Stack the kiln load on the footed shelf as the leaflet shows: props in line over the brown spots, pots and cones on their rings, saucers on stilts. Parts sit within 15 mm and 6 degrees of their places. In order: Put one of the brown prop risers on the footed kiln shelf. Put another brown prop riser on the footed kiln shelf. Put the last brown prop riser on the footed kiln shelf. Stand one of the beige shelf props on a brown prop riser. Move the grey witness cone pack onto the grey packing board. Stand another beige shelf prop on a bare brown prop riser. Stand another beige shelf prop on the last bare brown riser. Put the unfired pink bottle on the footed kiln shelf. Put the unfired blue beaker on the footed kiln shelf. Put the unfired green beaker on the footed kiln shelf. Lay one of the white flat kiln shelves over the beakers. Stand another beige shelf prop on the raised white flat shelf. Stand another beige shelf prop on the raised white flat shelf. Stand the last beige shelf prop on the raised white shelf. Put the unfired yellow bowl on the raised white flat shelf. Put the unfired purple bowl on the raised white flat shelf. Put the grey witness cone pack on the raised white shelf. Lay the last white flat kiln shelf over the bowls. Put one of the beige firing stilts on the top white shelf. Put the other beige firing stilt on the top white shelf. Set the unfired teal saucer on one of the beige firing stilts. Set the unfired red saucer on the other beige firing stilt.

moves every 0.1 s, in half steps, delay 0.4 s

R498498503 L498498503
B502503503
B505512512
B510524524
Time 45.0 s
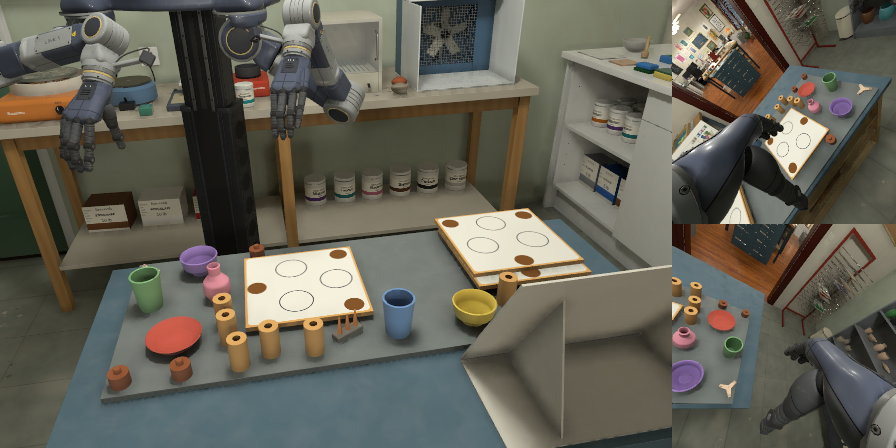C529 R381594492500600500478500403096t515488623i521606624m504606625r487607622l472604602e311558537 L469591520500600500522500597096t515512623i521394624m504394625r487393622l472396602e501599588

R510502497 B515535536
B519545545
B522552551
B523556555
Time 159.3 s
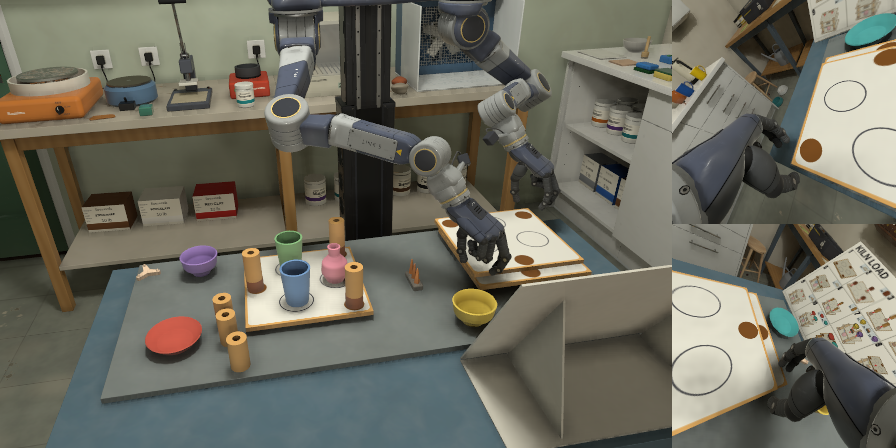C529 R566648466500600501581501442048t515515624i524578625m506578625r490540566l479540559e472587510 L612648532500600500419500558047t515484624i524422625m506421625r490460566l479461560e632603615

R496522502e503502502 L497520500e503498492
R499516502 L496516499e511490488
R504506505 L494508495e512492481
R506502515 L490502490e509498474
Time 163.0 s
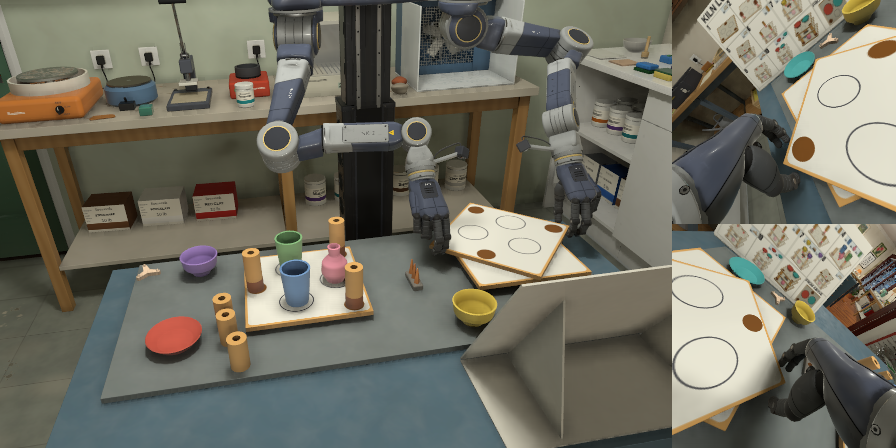C529 R548653496500600499517499401047t515516624i524578626m507578626r490540566l479539559e464605523 L626652509500600500483500599048t515485625i524422626m506422625r490460566l479460559e650574603

R496514495500498500500t500499500i500499500m500499500r500500501l501500500 L502514501t500501500m500501500l500500501
R508508503i500502501m500502501l500500501 L490508500t500503500r500500501l500500501
R525502506r500500502e527494490 L470502497
R537500508 L459498494
R538498509 L458498493
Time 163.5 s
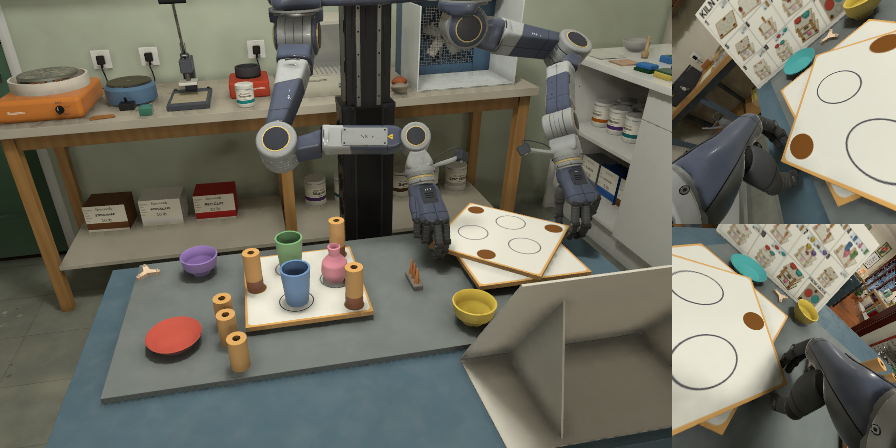C529 R548655494500600501519501402036t515523623i523574625m506574625r490540565l479539558e463605523 L627655509500600500482500598040t515480624i523425625m506424625r490460565l479461559e649576604

R533496512 L459498494
Rt508507500i502496499m500498499 L464496498t506494500m500501500
R519492512t510514500i502493499m500495499r500500498l501500499 L468492499t508487499i502507499m500504499r500500498l501500498
R516486512t511521498i502489498m500492498r500500497l501500497 L470488497t509479498i502511499m500507499r500500497l501500497e504494488
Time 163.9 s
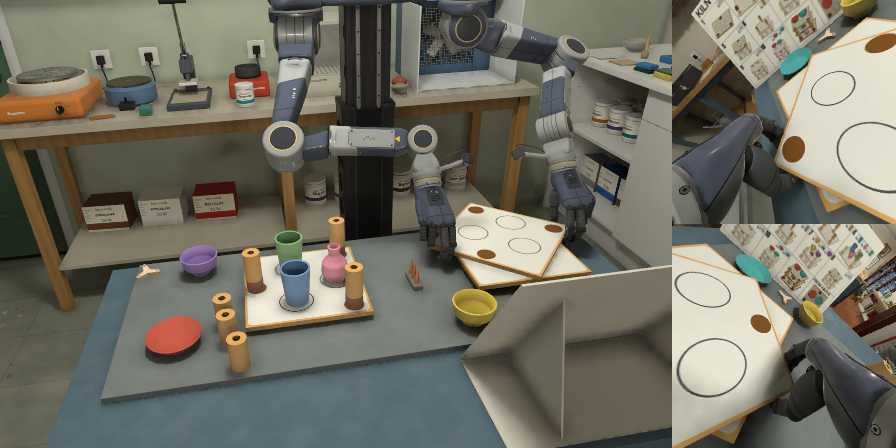C529 R552657494499600500518500402047t511515624i522578626m507576626r490540566l478539559e468605522 L623656509501600501480500598046t513484624i523422626m506424625r490460566l478461560e648580603

R512478511t512527496i502485498m499490497 L466480495t510473496i502515498m500509498
R503470510500498497500i502485498m500494498r500500497l501500497 L456470492498508503500t510475496r500500497l501500497
R490464507500500497500t511521498i502486499m500498500r500500497 L444464485498510503500t510479497i502514498m500502499r500500497
R475460506499502494500t512517499i502488500m500501501r500500497l500500498e476490495 L430460477498512506500t510483498i502512499m500499500l501500498
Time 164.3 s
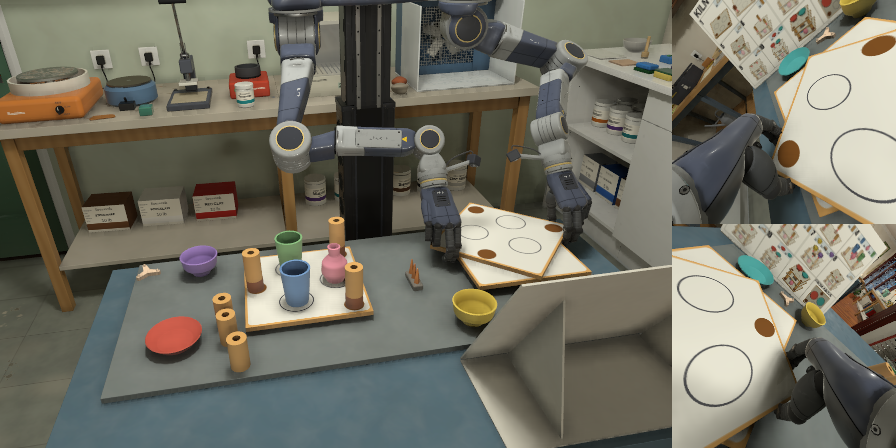C529 R554657494498600500517501401049t504513623i521581625m506574625r490540566l479539559e471605522 L622657508502600501479499598049t506486623i521419626m506425625r490460566l479461559e647582602

R460460503501504496500t512514500i502489500m500502501r500500497l500500498 L414460471498516506500t510486498i502511499m500498500r500500497l500500498
R447462501500506497500t512511500i502490500m500503501l500500498 L404462465498518503500t510488500i503510500m500497501l500500498
R440464500500508497500t511510500i503490499m500503500r500501497l500501498 L393464463498520503500t510490500i503510500r500499497l500500498e493500420
R434466501500508497500t512509500i503491499m500503500 L390464463499520504500t510490500i503509500m500498501l500499498e487498413
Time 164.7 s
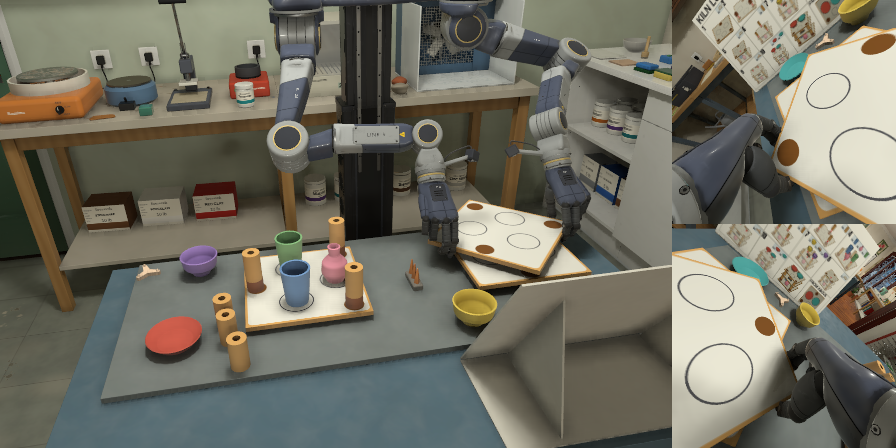C529 R551653494498600500515501401043t504516623i521581625m506567623r490540562l479539556e468604522 L619653507502600501480499598043t506483623i521418625m506432623r490460562l479461556e648580600

R434466501500508497500l500501499 L390464463499520504500e481498411
R436466499500508497500t512512500i503490500r499501499l500501499 L389466465498520503500m500499500r499499498e477498410
R436466499501508498500t512514500m500498500 L389466465498520503500t510490500l500499499
R436466499501508498500t512516499i502488499r499501499l500501499e452488517 L389464465499520504500r500499499
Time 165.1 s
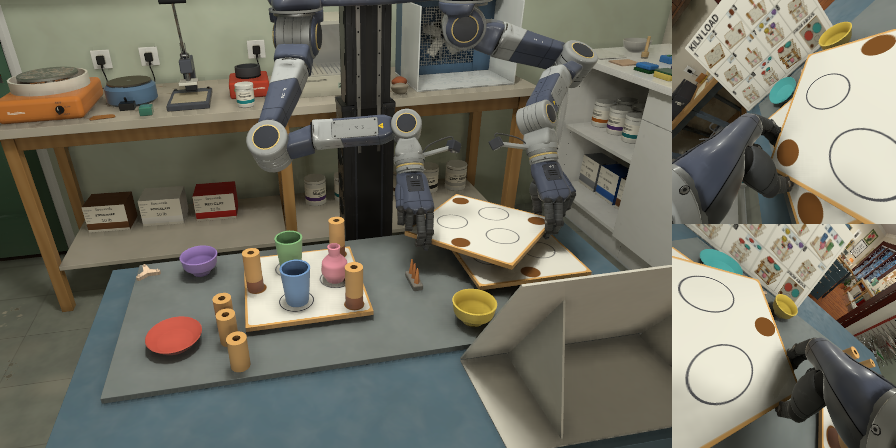C529 R537646493499600500507500400046t503515623i521583626m506570624r491540559l479540553e457604524 L606646499502600501488499599046t505484624i520417625m506429624r490460559l479461553e648580588

R437466498498508499500t512517499m500497500r500501499e452484517 L389464465499520504500
R437466498498508499500e454486521 L390464467499520504500t510488499i503510499r500498499l500499500
R440466497500508497500t512515499i503489499m500500499r500501499e458488526 L388466469499520504500m500501500
R438466496500510497500t512513499m500501500e460488527 L388466469499520504500t511487499
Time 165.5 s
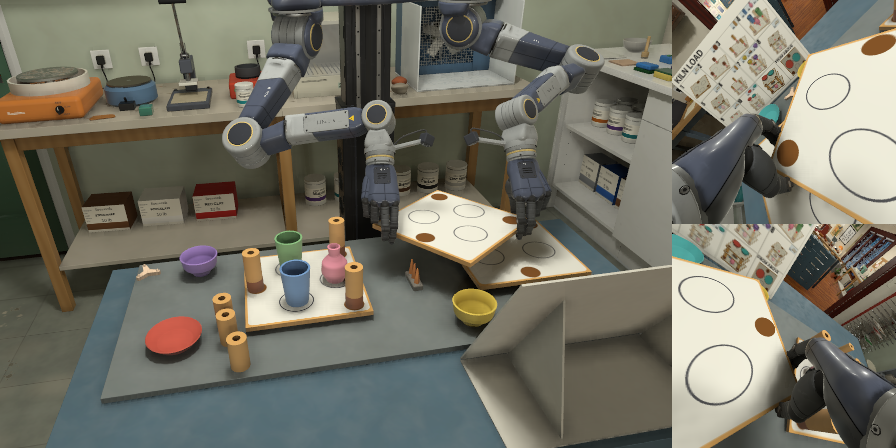C529 R520641491499600501497501400047t504515623i521582626m506571624r490541557l478541552e444604529 L589641491502600500498500600047t505484624i520417625m506428624r490459557l479460552e644579572

R440470497500510497500t512512499i503490499m500502500e462488527 L388468469499522504500
R441474499498510499500e466490529 L388472469499522504500
R441478499498512499500t512512500e470490530 L387474468499524504500
R443482500498514499500t512513500e473492532 L385480467499526504500
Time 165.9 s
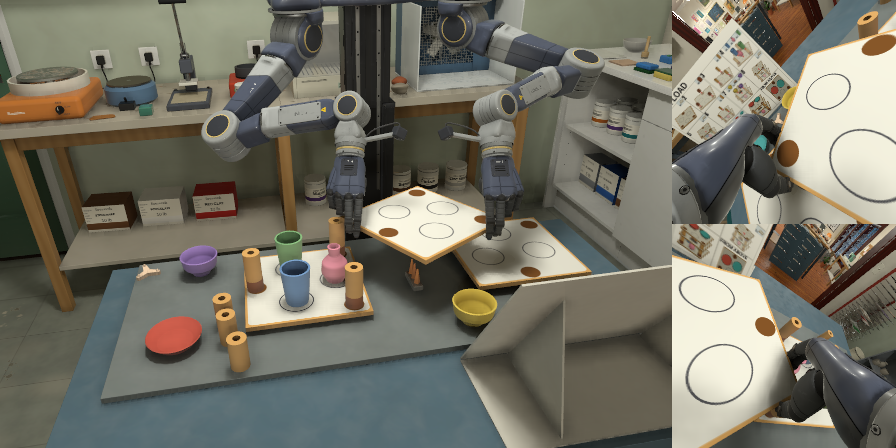C529 R503635489499600501487500401045t504515623i520582625m506569624r490542556l478542551e432601536 L571635482502600501508499600046t505484624i520418625m506428624r490457556l478458551e636577555

R443486500500516497500e478496533 L384484465499528504500t510489500m500499500
R444490501500516497500t512515500i503490500m500499500e480496533 L384488465499528504500i503509500
R447492501498518499500e482496527 L382490467498528506500
R447492501498518499500t512514499 L382490467498528506500
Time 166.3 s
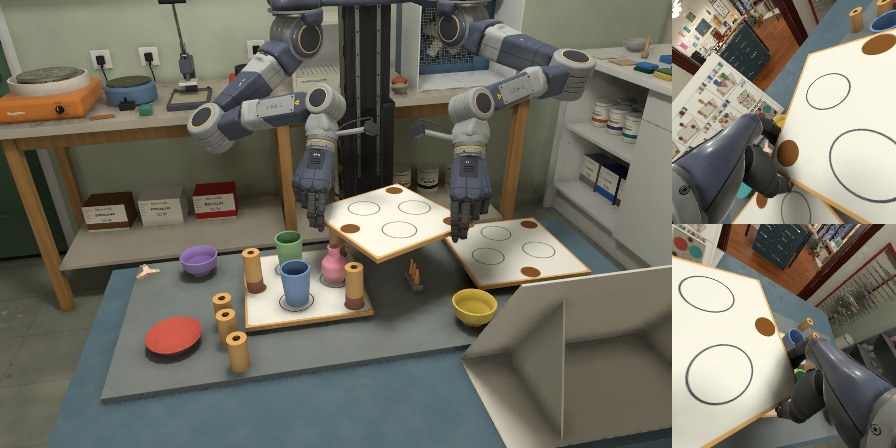C529 R486631487499600501475500403046t504515623i520582625m506570624r490543556l478542551e423599545 L553631472502600501520499598046t505484624i520418625m506429624r490457556l478458551e624574541

R448492499497518498500 L381488469499528504500
R450492497497518498500t512512499m500501500 L382488471498528503500e394494471
R458492496498516499500 L390488477498528503500e398490479
R466492495497512500500 L402486484498524506500
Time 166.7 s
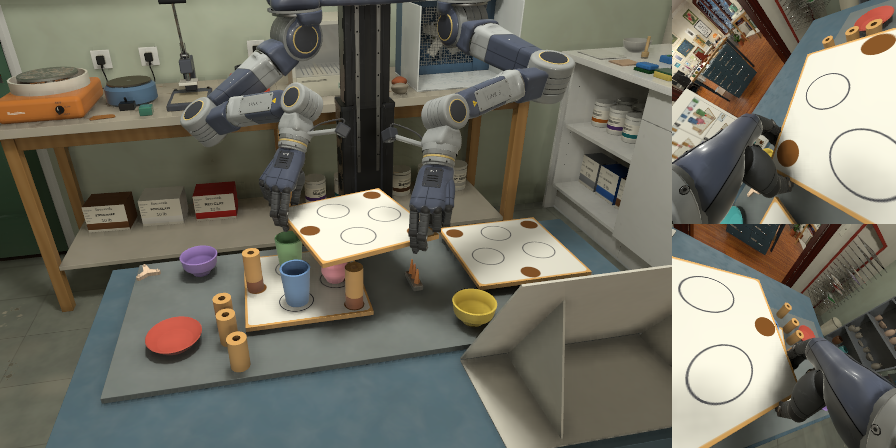C529 R470630487499600501460501408045t504516623i521583625m506570624r490543556l478542551e417598554 L533631462502600501535498593047t505484624i520417625m506428624r490457556l478458551e608573530

R481492496497508500500t512514499 L420486493498518506500
R495492496498504499500t512515499i502489499m500499500 L439488502499514504500t510488499
R505492496 L454488511499512504500
L465488516
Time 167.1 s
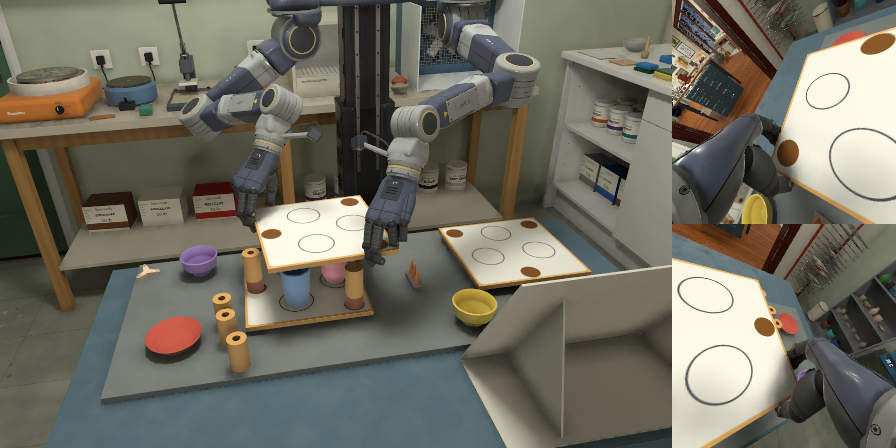C529 R455630487500600501446501416046t504515623i521582625m506570624r490543556l478542551e415598562 L514631452503600501550498586047t505484624i520417625m506428624r490457556l478458551e588572524

hold
Lt510487499i503511500m500501500
hold
R517494498t512513499 L473490520i503511499
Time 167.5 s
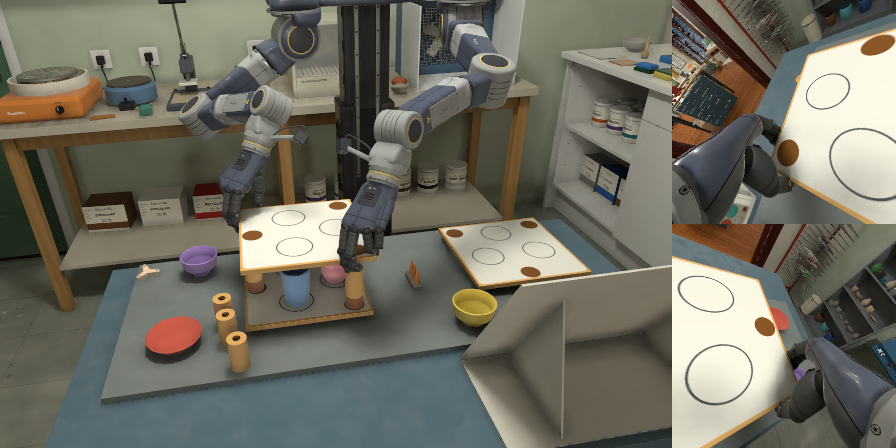C529 R449630487500600502440501420045t504515623i521582625m506570624r490543556l478542551e414598564 L506630447502600501556498583046t505484624i520417625m506428624r490457556l478458551e577572523

R517496498497496498500m500501500 L472492521
R516502499e500498493 L470498520
R516512499e501500496 L470506520
R516516499498498499500 L470512520t510488499i503510500
R517518498 L472512521t510489500m500499500
